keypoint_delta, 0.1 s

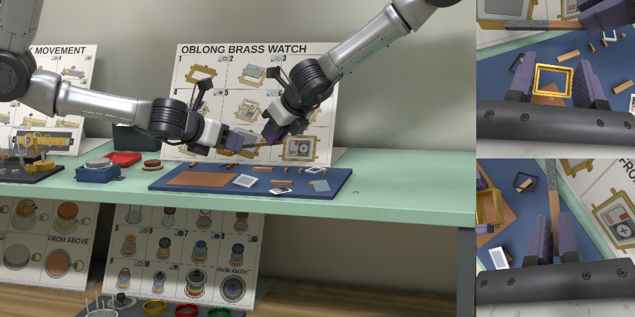R 56 392 1694, -46 73 50, 73 0 69, 11. L -40 395 1667, 68 44 59, 65 0 -76, 45. Base. Camera 1331, -1 25 97, 100 5 0

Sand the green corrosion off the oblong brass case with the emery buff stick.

R503507468499488517483488502 L505492504487514503499514488 B500500500
